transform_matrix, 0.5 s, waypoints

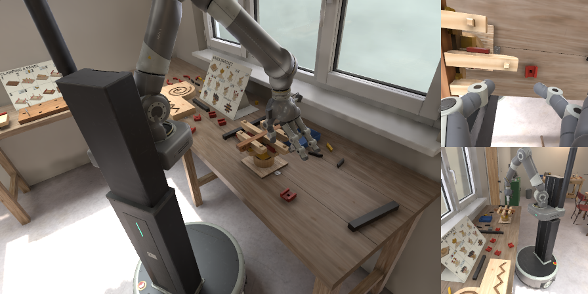R 233 -419 204, -3 -5 -100, -46 -89 6, 65, tips 0 -45 176, 30 124 158, 0 43 178, -30 124 157. Base. Camera -518 -621 754, 69 43 -58, 45 -89 -11
matrix: 0.888 -0.458 -0.034 0.233 -0.459 -0.887 -0.051 -0.419 -0.007 0.061 -0.998 0.204; gripper: 0.065; thumb: 0.000 -0.045 0.176; index: 0.030 0.124 0.158; middle: 0.000 0.043 0.178; ring: -0.030 0.124 0.157
base: 0.000 0.000 0.000

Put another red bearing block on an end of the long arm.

matrix: 0.898 -0.439 -0.007 0.168 -0.439 -0.898 -0.020 -0.466 0.003 0.021 -1.000 0.100; gripper: 0.066; index: 0.030 0.124 0.157
